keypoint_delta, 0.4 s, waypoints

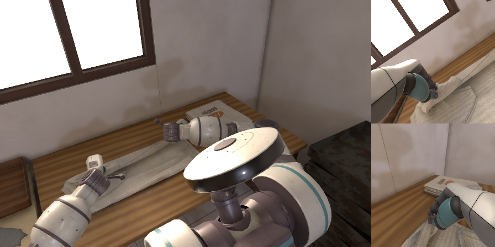R -84 898 1161, -28 85 45, 68 -16 71, 0, tips 21 44 154, 31 61 154, 6 61 153. L -424 865 846, -20 89 41, 38 46 -80, 0, tips 22 -50 154, 30 -65 156, 8 -61 155. Base. Camera 962, -2 58 81, 100 3 0

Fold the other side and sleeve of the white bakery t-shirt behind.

R508515488494494508494493508t504535485i496478489m500492495 L510526478502499507500493514t504463483i499525488m499511493 B500500500
